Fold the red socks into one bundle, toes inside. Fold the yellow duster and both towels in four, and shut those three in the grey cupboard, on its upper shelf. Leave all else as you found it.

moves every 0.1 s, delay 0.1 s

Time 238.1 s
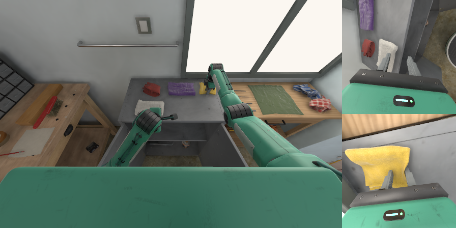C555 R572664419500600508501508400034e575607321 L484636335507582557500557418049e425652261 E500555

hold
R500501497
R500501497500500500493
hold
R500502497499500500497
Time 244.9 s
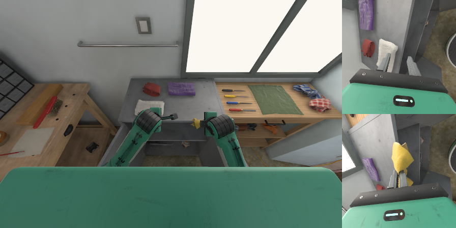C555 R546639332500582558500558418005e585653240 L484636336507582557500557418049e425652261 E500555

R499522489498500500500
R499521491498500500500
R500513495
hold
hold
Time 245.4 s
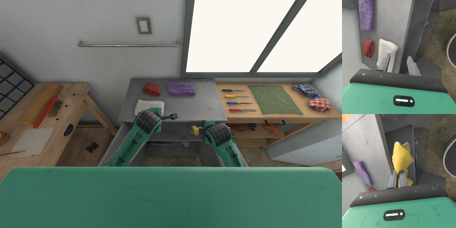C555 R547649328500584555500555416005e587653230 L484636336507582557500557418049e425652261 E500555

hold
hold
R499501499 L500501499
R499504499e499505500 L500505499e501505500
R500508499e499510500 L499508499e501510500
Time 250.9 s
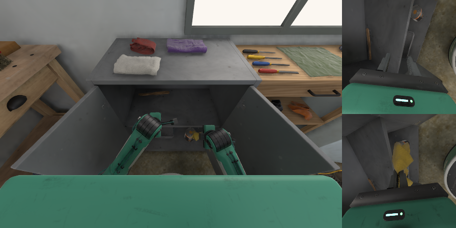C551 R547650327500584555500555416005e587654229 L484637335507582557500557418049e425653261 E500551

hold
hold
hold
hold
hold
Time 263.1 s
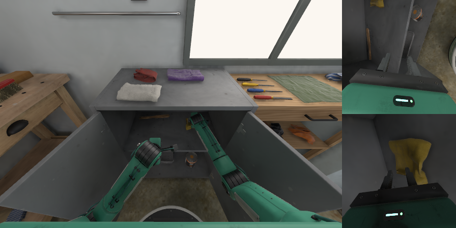C542 R545667416506571571500571429036e572642290 L484640333507582557500557418049e425656258 E500542

R501510488500498503500
R500514490500498502500
R500514494500498502500
R500513496
R500510498
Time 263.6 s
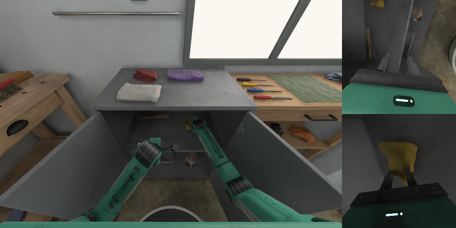C542 R545673411501571571500571429036e574645284 L484640333507582557500557418049e425656258 E500542

R500505499
hold
hold
R502488499
R505476499
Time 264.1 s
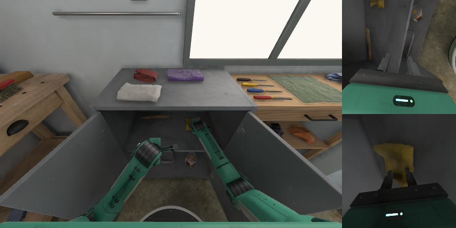C542 R545676411500571571500571429036e575646284 L484640333507582557500557418049e425656259 E500542

R509475499501502498500
R514482498500505496500
R520488497500506494500
R523491496500506493500
R516496496500505495500
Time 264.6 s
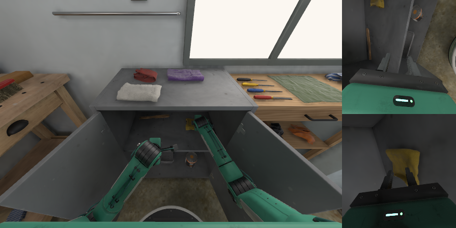C542 R551666410508570571500571429036e577645285 L484640333507582557500557418049e425656258 E500542

R506497499
hold
hold
R502506500
R504513501e497502498
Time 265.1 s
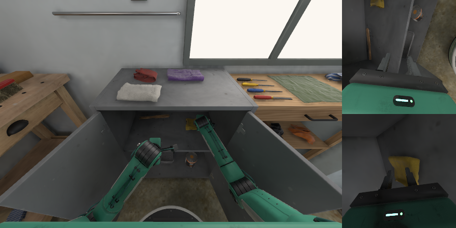C542 R556666409514570570500571429036e578645284 L484640333507582557500557418049e425656258 E500542

R504516501
R502515500
R501516500
R501515499
R500509499
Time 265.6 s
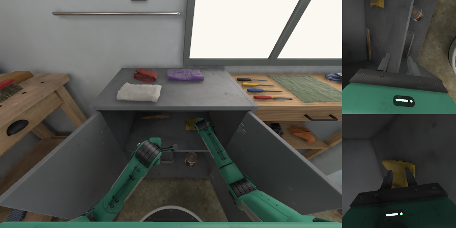C542 R557675410514570570500571429036e577646283 L484640333507582557500557418049e425656258 E500542

hold
hold
R500490497
R500478493500499500503
R498470486500498501500
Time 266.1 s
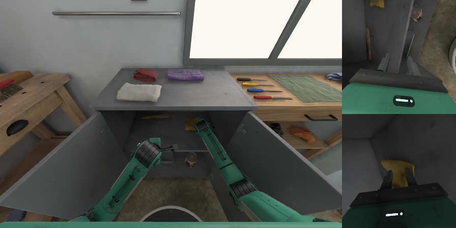C542 R557673409514570570500571429037e578646282 L484640333507582557500557418049e425656258 E500542

R495470478499497503503
R492472470498496504500
R490475463498496504500
R488481459499497504500
R487487458499497504500e503511473
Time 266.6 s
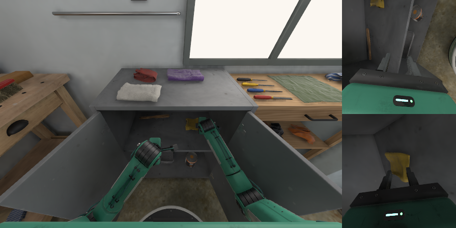C542 R553659394505572569500569428042e583649275 L484640333507582557500557418049e425656258 E500542

R488493463499497503500e501509475
R491496471499498502503e501506481
R495499484499499501500
hold
hold
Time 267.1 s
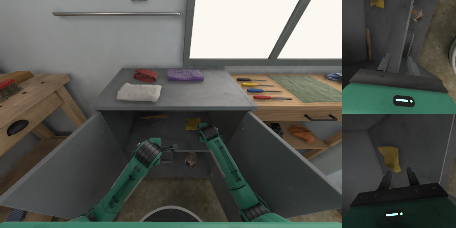C542 R549656380500573568500568427045e585653264 L484640333507582557500557418049e425656259 E500542

hold
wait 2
R495494489499500501500
R489490477499499501500
R483486466498499501500
R479484458497499501503
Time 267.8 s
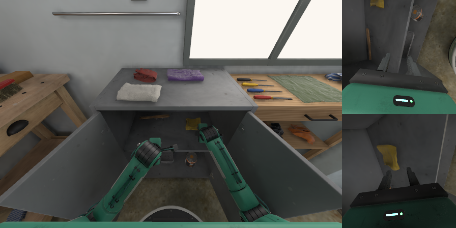C542 R547654375499574568500568426045e585653262 L484640333507582557500557418049e425656258 E500542

R477482455496498502500
R476483455496498502500e487507486
R475483455496499501500e483507487
R475484456496499501500e482505489
R476485459496499501500
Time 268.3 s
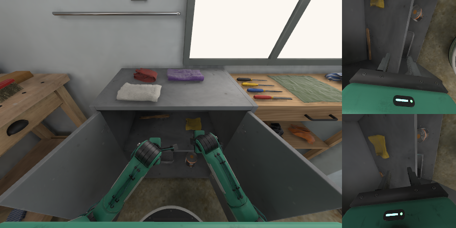C542 R534646352495578563500563422048e579657254 L484640333507582557500557418049e425656259 E500542

R478488463496499501503
R483490471497500501500
R488493480497500501500
R493496489
hold
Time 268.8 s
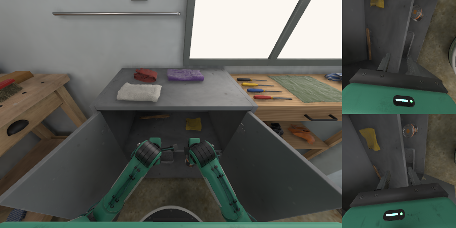C542 R524640334493581558500558418051e572658250 L484640333507582557500557418049e425656259 E500542

hold
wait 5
R500500499
hold
hold
hold
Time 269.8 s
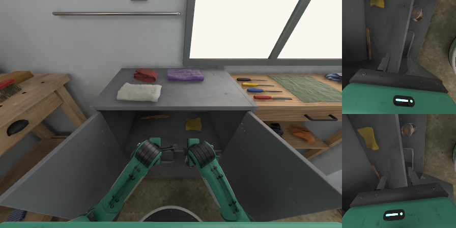C542 R524640334493582557500557418051e572658250 L484640333507582557500557418049e425656259 E500542

hold
R500496499e500497499 L500496499e500497500
R500492499e500493499 L500492499e500492500
R500488499e500489499 L500488500e500489500
R500486500e500486500 L500486500e500486500
R500483500e500482500 L500482499e500482500
R500479499e500480500 L500479499e500480500
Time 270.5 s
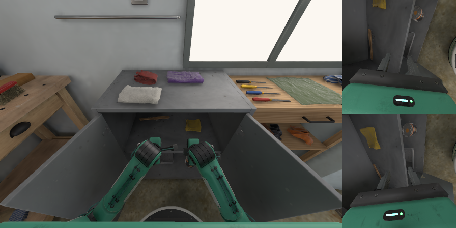C542 R524640334493582557500557418051e571658250 L484640333507582557500557418049e425656259 E500542

R500475499e499479502 L500476499e501479502
R500473499e498479505 L500473499e503479505
R500476500e499479503 L500476499e502479503
R500478500e500479501 L500479500e500479501
R500479499e501479499 L499480499e500479500
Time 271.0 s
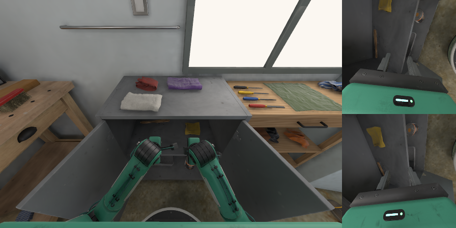C542 R524638334493582557500557418051e571658251 L484638333508582557500557418049e426656260 E500542

R500479499e501479499 L499479499e500479500
R500479499e500479500 L500479499e500479500
R500478499e500479500 L500478499e501479501
R500478499e500479501 L500477499e501479502
R500479499e500480500 L500479499e500479501
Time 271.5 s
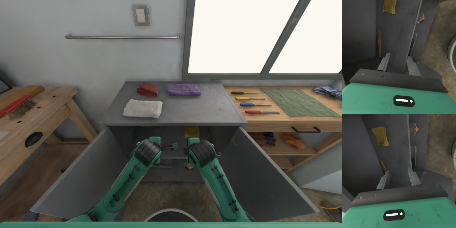C542 R524638333493582557500557418051e571658251 L484638333507582557500557418049e426656260 E500542

R500480499e500480499 L500481500e500480500
R500480500e500480499 L500481500e500480499
R500479500e500479501 L500478499e501479501
R500478499e501479501 L500478499e500479501
R500479499e501480500 L500479499e500479500
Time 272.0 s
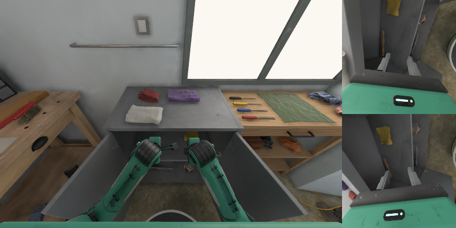C542 R524638334493582557500557418051e571658251 L484638333507582557500557418049e426656260 E500542

R500478499e500479500 L500478499e500479501
R500479499e500479500 L500479499e500479501
R500479499e500479499 L500480499e500479500
R500479499e500479500 L500479499e501479500
R500479499e500479500 L500478499e501479500
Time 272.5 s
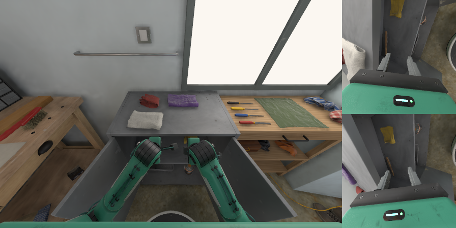C542 R524638333493582557500557418051e571658251 L484639333507582557500557418049e426656260 E500542

R500478499e500479501 L500478499e500479501
R500479499e500480500 L500479499e500479500
R500479499e500479500 L500479499e500479501
R500479499e500479500 L500479499e500479501
R500478499e500479501 L500479499e500479501
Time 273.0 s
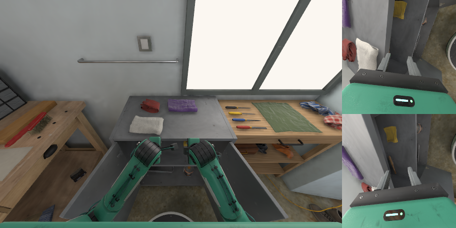C542 R524638333493582557500557418051e571658251 L484638333507582557500557418049e426656260 E500542

R500479499e500479500 L500479499e500479500
R500479499e500479500 L500478499e501479500
R500478499e500479501 L500478499e501479501
R500479499e500480501 L500479499e500480501
R500479499e500480501 L500479499e500480501
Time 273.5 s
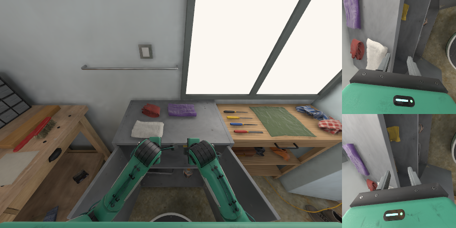C542 R524638333493582557500557418051e571657251 L484638333507582557500557418049e426655260 E500542

R500480499e500480500 L500480499e500480500
R500479499e500480500 L500479499e500480500
R500480499e500480499 L500480499e500480500
R500483499e501480498 L500483499e498480498
R500487499e502482496 L500487499e497482496
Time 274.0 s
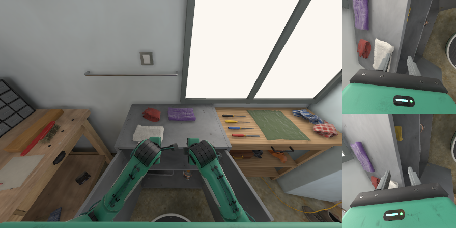C542 R524638333493582557500557418051e571658251 L484638333507582557500557418049e426656260 E500542

R500490499e501487498 L499491499e499488498
R500494499e500494500 L500494499e500494500
hold
hold
hold
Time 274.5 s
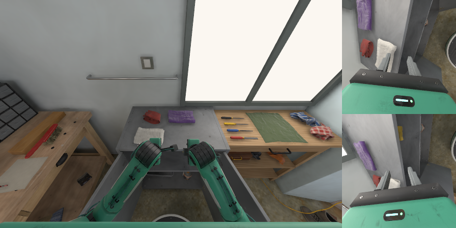C542 R524640333493582557500557418051e572659249 L484640333507582557500557418049e425656258 E500542

R501498510499500499500 L502498510498499501500
R503499523496500499500 L504499522496499501503
R506500536494500499500 L507500536494499502500
R508501543493501498500 L508501543493499502500
R508501545492501498500 L509500545493499502500
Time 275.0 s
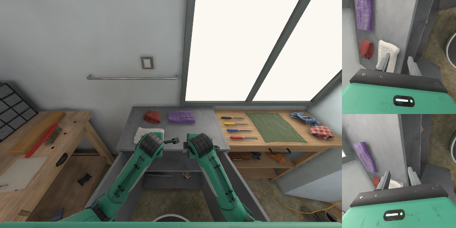C542 R525640343494585553500553415051e570657259 L485640343505585552500553415052e430654267 E500542

R508500544492501498500e490485541 L509500544493499502500
R509499543492501498500e491483540 L510500543492499502500
R509500543493501498503e493481540 L510500543492499502500
R509501543493501498500e495479539 L510501543493499501500
R510502542492501498500e495476538 L510502543492499501500
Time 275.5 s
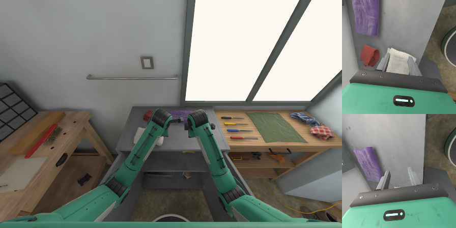C542 R530641367498592539500539408054e565648281 L490641367501592539500539408052e441644287 E500542

R509504541491500499500 L510505541491500501500
R510508541491500500500 L511508541491500500500
R510514540490500500500 L511513541491500500500
R510517539490500500500 L511517540491500500500
R510518536491500500500 L510519537492500500500
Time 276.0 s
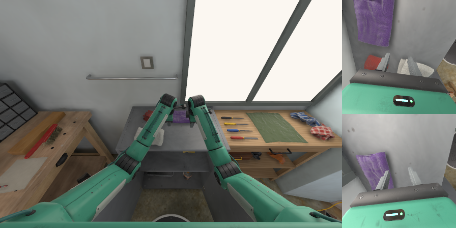C542 R535646391500598521501521402054e563635300 L496646390499598522500522402052e451628305 E500542

R509517532493500500500 L509517532493500500500
R508514523495500499500 L507513524495500499500
R506509515496500500500 L505509516497500499500
R502504507 L502505507499500500500
hold
